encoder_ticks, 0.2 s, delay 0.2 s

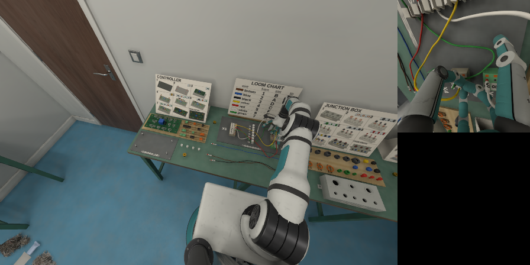R joints 14 80 41 -5 74 51, 690 -174 896, -28 -1 -96, 44 -89 -12, 1, tips 0 -8 133, 89 -29 145, 4 4 130, -7 9 134, -95 -31 143. Torso joints 827. Base. Camera 11 204 1760, 53 14 -83, 25 -97 0
2205,2960,2518,1996,2892,2628,1,0,-8,133,89,-29,145,4,4,130,-7,9,134,-95,-31,143,827,0,0,2048

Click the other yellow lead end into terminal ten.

2206,2950,2528,1997,2890,2627,0,0,6,120,89,-29,145,-3,-4,123,3,-4,121,-100,-33,139,827,0,0,2048
